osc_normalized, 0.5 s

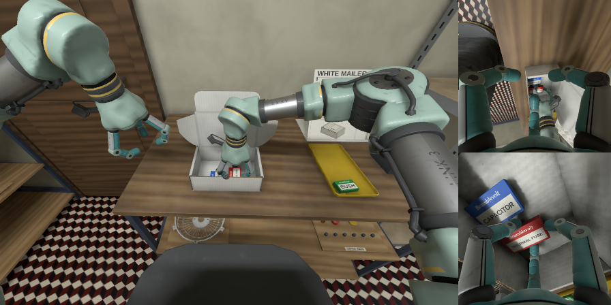R 507 -14 26, 10 0 -99, 50 -86 5, 45, tips 0 -33 146, 24 13 145, -28 15 146. L 446 215 200, 20 -9 -97, 86 49 14, 50, tips 0 33 134, 29 -16 134, -28 -17 134. Base. Head 1 42. Camera 110 2 473, 74 1 -67, 1 -100 0

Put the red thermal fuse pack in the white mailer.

[0.001, -0.001, -0.008, 0.000, 0.000, 0.000, 0.57, 0.000, -0.034, 0.011, 0.010, 0.006, 0.004, -0.027, 0.034, 0.017, 0.000, 0.000, 0.000, 0.000, 0.000, 0.000, 0.30, 0.000, 0.000, 0.000, 0.000, 0.000, 0.000, 0.000, 0.000, 0.000, 0.000, 0.000, 0.000, 0.000, 0.000]
